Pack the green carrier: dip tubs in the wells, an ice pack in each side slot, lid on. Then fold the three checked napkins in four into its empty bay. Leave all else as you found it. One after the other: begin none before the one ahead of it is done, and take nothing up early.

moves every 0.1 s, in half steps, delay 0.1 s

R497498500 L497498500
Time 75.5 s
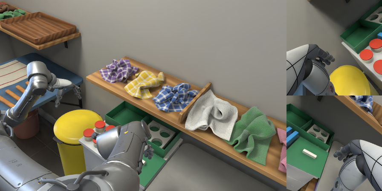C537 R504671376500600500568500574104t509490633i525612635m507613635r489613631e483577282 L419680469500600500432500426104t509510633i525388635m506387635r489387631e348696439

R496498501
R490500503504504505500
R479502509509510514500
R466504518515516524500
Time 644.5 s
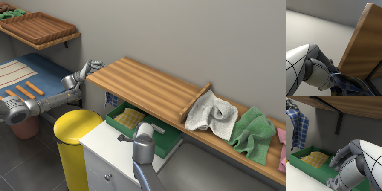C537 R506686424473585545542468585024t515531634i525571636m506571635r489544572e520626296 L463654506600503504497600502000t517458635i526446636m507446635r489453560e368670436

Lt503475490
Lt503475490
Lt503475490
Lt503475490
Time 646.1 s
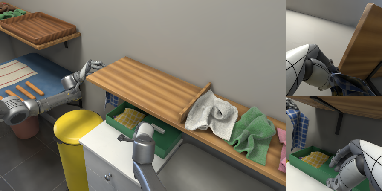C537 R506686424473585545542469585024t515531634i525571636m506571635r489544572e520626296 L462654506600503504497600502000t517458635i526446636m507446635r489453560e368671436

Lt503475490
Lt503475490
L500498497t503475490
L502500496t503475490
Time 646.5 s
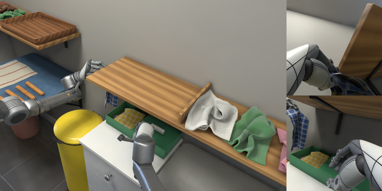C537 R506686424473585545542468585024t515531634i525571636m506571635r489544572e520626296 L462654506600503504497600502000t517458635i526446636m507446635r489453560e368671436

L502502493499502498500t503475490
L504506492497500497500t503475490
L510510490496500495500t503475490
L513514487496500493500t503475490
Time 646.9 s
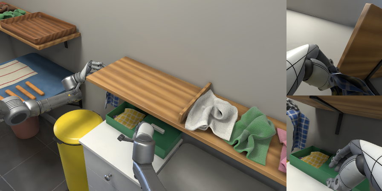C537 R506686424473585545542469585024t515531634i525571636m506571635r489544572e520626296 L464656505600501504499600500000t517458635i526446636m507447635r489453560e370671435

L517514483496500493500t503474490
L520516484495500494500t503474490
L523514481495500494500t503475490
L524512478495500494500t503475490
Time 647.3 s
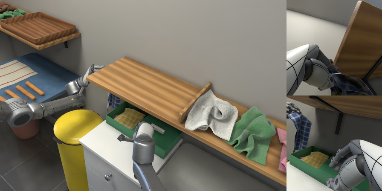C537 R506686424473585545542469585024t515531634i525571636m506571635r489544572e520626296 L468659502600496503504600497000t517458635i526446636m507447635r489453560e375670432

L524508478496500495500t503475490
L524504478t503475490
L524502478499500498500t503475490
L525500477t503475490
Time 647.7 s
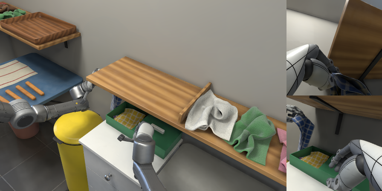C537 R506686424473585545542468585024t515531634i525571636m506571635r489544572e520626296 L473661498600493504507600495000t517458635i526446636m507447635r489453560e380670430

L525500477499498498500t503475490
L524500478499498498500t503475490
L524502478t503475490
L524500478503500503500t503474490
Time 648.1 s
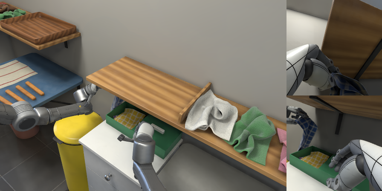C537 R506686424473585545542468585024t515531634i525571636m506571635r489544572e520626296 L479661494600492504508600494000t517458635i526446636m507447635r489453560e383670427

L524500478505500506500t503474490
L524500478506498508500t503475490
L524500478506498508500t503475490
L520502481505498509500t503475490
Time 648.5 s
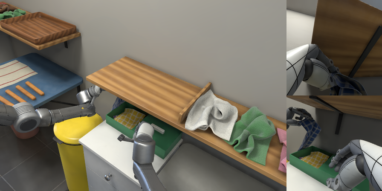C537 R506686424473585545542468585024t515531634i525571636m506571635r489544572e520626296 L485662490600497505504600498000t517458635i526446636m507447635r489453560e385671425

L517502483505500509500t503475490
L513500484505500506500t503475490
L510498490t503475490
L505498493501500502500t503475490
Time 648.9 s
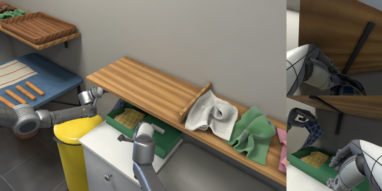C537 R506686424473585545542468585024t515531634i525571636m506571635r489544572e520626296 L490663486600502506498600501000t517458635i526446636m507446635r489453560e385671424

L501496494501500502500t503475490
L497498497t503475490
Lt503475490
Lt503475490
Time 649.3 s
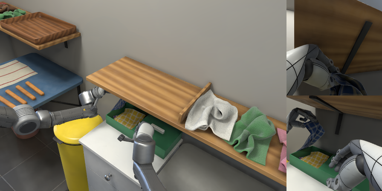C537 R506686424473585545542468585024t515531634i525571636m506571635r489544572e520626296 L490664486600502506497600502000t517458635i526446636m507446635r489453560e385671424

Lt503475490
Lt503475490
Lt503475490
L497496497t503475490
L499498496501500502500t503475490
L502502493504500505500t503475490
L505504491505500506500t503475490
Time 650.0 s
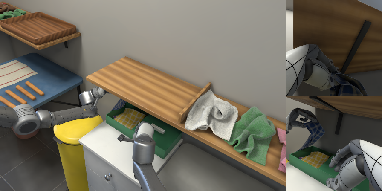C537 R506686424473585545542468585024t515531634i525571636m506571635r489544572e520626296 L491664485600504506496600503000t517458635i526446636m507446635r489453560e385672424

L508506488506502508500t503475490
L511508488507502512500t503475490
L513508487509502514500t503475490
L511510486510502512500t503475490
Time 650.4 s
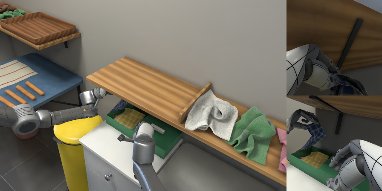C537 R506686424473585545542468585024t515531634i525571636m506571635r489544572e520626296 L494666483599512505488599509000t517458635i526446636m507446635r489453560e384672424

L513510484510502512500t503475490
L514510486509502514500t503475490e511490501
L513508484507502512500t503475490e511490501
L511508486508502509500t503475490
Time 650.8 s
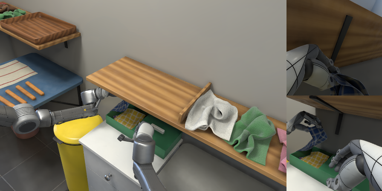C537 R506686424473585545542469585024t515531634i525571636m506571635r489544572e520626296 L497669480598520505479597515000t517458635i526446636m507446635r489453560e385671424

L510506490508500509500t503475490
L506506492505500509500t503475490
L504504492504502507500t503475490
L501500494t503475490
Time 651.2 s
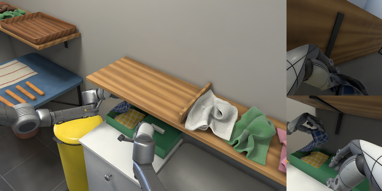C537 R506686424473585545542468585024t515531634i525571636m506571635r489544572e520626296 L499672478596526505473594519000t517458635i526446636m507446635r489453560e384671425

L499498496501500502500t503475490
Lt503475490
Lt503475490
Lt503475490
Lt503475490
Lt503475490
Lt503475490
Lt503475490
L499498498t503475490
L500498497501500502500t503475490
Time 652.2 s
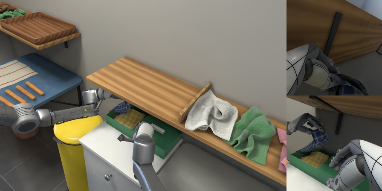C537 R506686424473585545542468585024t515531634i525571636m506571635r489544572e520626296 L500672478596527505473594520000t517458635i526446636m507446635r489453560e384671425

L503498495t503475490
L505500491503502503500t503475490
L508500488504502505500t503475490
L510500490504502505500t503475490
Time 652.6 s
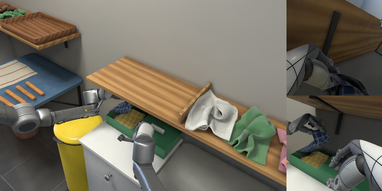C537 R506686424473585545542468585024t515531634i525571636m506571635r489544572e520626296 L501672477596529505471593522000t517458635i526446636m507446635r489453560e385670425

L508500491504502505500t503475490
L508500491t503475490
L504500492503500503500t503475490
L502498493t503475490
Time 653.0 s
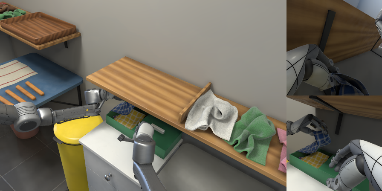C537 R506686424473585545542468585024t515531634i525571636m506571635r489544572e520626296 L504673475595531505469592524000t517458635i526446636m507446635r489453560e386669425

L499498496t503475490
Lt503475490
Lt503475490
Lt503475490
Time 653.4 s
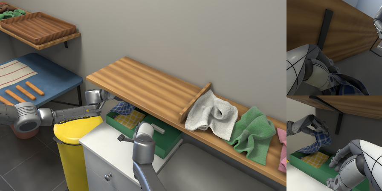C537 R506686424473585545542468585024t515531634i525571636m506571635r489544572e520626296 L504673474595532505468591525000t517458635i526446636m507446635r489453560e386669425

Lt503475490
Lt503475490
Lt503475490
L496496501t503475490
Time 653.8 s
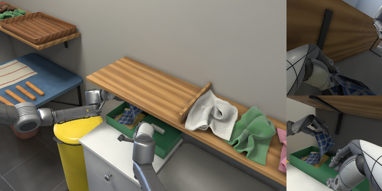C537 R506686424473585545542468585024t515531634i525571636m506571635r489544572e520626296 L504673474595532505468591525000t517458635i526446636m507446635r489453560e386669425

Lt503475490
Lt503475490
Lt503475490
Lt503475490
